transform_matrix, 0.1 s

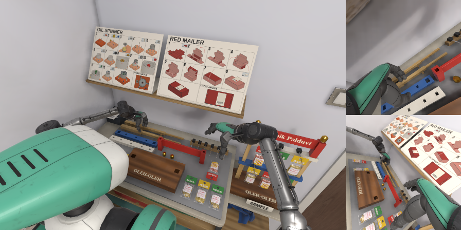R 446 -281 341, 4 24 -97, 74 64 19, 96, tips 15 -12 123, 21 106 124, 4 106 125, -13 107 122, -28 104 102. L 607 150 155, 1 -5 -100, -100 2 -2, 37, tips 15 -21 124, 23 -73 125, 6 -73 125, -10 -40 66, -21 -39 60. Base. Camera -84 -304 841, 76 29 -59, 37 -93 3
right matrix: -0.667 0.743 0.045 0.446 0.729 0.640 0.242 -0.281 0.151 0.194 -0.969 0.341; gripper: 0.096; thumb: 0.015 -0.012 0.123; index: 0.021 0.106 0.124; middle: 0.004 0.106 0.125; ring: -0.013 0.107 0.122; little: -0.028 0.104 0.102
left matrix: -0.018 -1.000 0.014 0.607 -0.999 0.017 -0.046 0.150 0.046 -0.015 -0.999 0.155; gripper: 0.037; thumb: 0.015 -0.021 0.124; index: 0.023 -0.073 0.125; middle: 0.006 -0.073 0.125; ring: -0.010 -0.040 0.066; little: -0.021 -0.039 0.060
base: 0.000 0.000 0.000

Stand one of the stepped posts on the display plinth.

right matrix: -0.667 0.743 0.044 0.447 0.729 0.640 0.242 -0.281 0.151 0.194 -0.969 0.341
left matrix: -0.009 -1.000 0.020 0.641 -1.000 0.009 -0.029 0.176 0.029 -0.020 -0.999 0.126; middle: 0.006 -0.074 0.125
